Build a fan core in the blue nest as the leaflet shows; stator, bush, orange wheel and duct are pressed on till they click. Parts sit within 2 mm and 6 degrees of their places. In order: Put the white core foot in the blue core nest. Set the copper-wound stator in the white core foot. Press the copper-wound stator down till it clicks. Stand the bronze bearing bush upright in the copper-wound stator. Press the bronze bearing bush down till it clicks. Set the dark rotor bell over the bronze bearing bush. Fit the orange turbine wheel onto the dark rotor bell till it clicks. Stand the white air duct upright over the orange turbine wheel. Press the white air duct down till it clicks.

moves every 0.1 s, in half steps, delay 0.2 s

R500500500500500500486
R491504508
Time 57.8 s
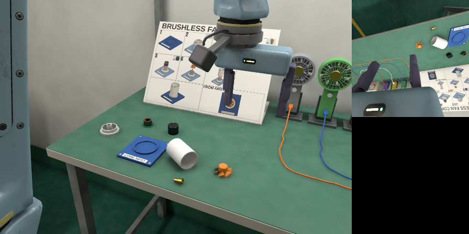C527 R521547355500600500410500543072e473464298

R479512522
R460522540500494500500
R443530556500488500500
R431536564500480500500
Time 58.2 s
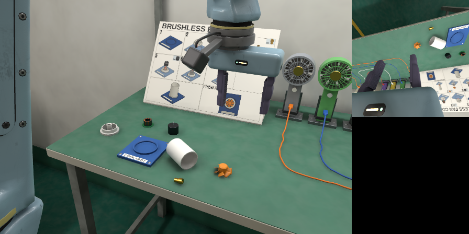C527 R516549359500600500409500542058e473464300

R425540567500472500500
R423542567500464500500
R423542567500458500500
R424540565501454501500
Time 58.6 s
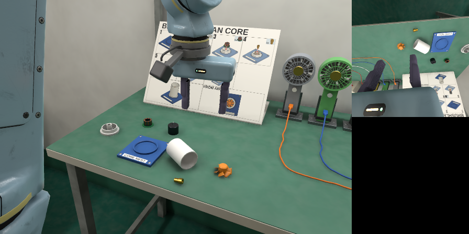C527 R502557372500600499403500526058e472466306

R426540564501454501500
R427540563501454499500
R427540565501452499500
R427540565501454501500
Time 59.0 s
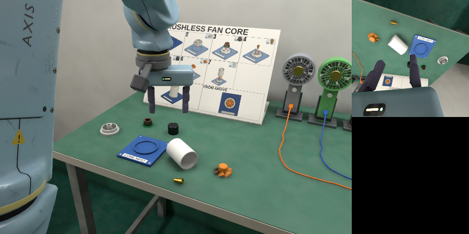C527 R485566386500600499400500492058e472469318

R430542565501454501500
R431542564500454500500
R433540566500454500500
R433540568503456500500
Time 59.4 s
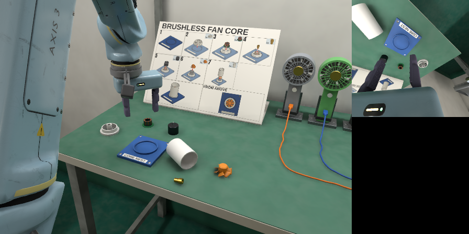C527 R469575400500600500410500457058e470476331

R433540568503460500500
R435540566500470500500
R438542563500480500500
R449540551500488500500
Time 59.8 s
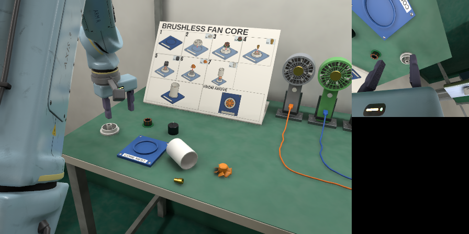C527 R454584414500600500428500430058e467486346

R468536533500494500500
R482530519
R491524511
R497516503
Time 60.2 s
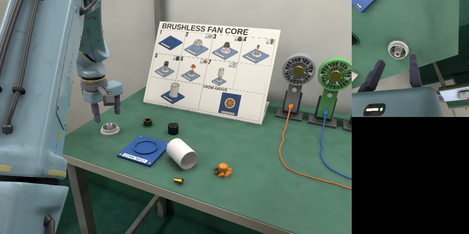C527 R444592424500600499434500424058e462496357

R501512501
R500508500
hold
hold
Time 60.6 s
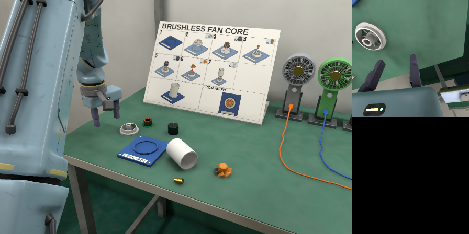C527 R444596424500600500434500425058e461499359

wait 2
R510492499500496500500
R520486498500488500500
R534486496501474501500
R543490496501460501500
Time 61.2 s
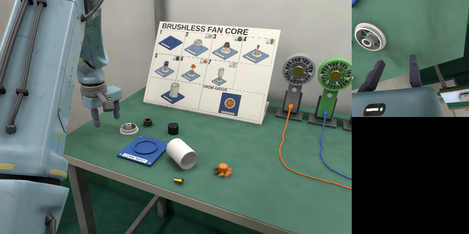C527 R444595424500600500435500424058e461499359

R553492495501452499500
R553496495501450499500
R545500496500460500500
R537504498500472500500
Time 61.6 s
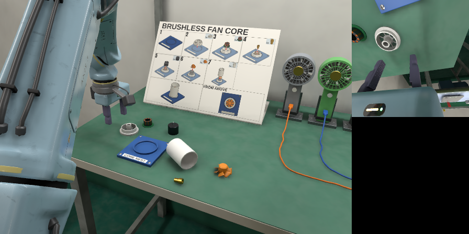C527 R453593424500600500459500409058e469497357

R524508499500484500500
R516512499
R506512500
R501510499
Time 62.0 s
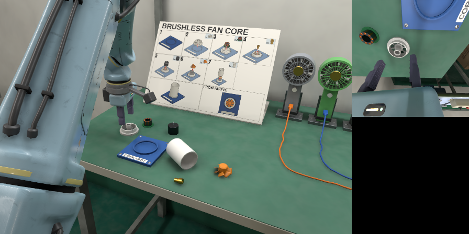C527 R462594423500600501481501402058e476497357

R500506500
hold
hold
hold
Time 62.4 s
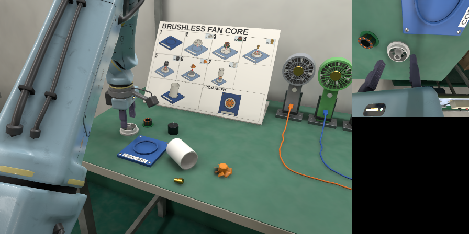C527 R462596423500600500481500402058e476498357

hold
R499510501
R500522503
R501524504
R501520504
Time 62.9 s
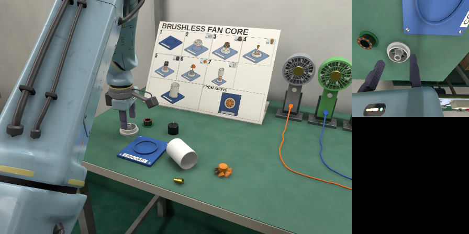C527 R462597423500600501481500402058e476499358

R500514506
R501510504
hold
hold
